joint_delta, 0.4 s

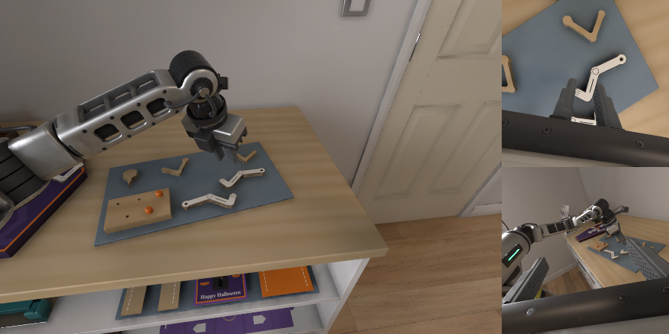R joints 35 48 8 102 -45 88 -35, 385 -233 313, 3 100 -7, 99 -4 -11, 110. L joints 70 37 -61 97 -117 92 36, 536 164 81, 33 -9 -94, -25 -97 0, 25. Torso joints 377. Camera 124 18 402, 76 17 -63, 21 -98 0

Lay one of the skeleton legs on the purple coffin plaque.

R500500501500500500500500 L486476484485481472482500
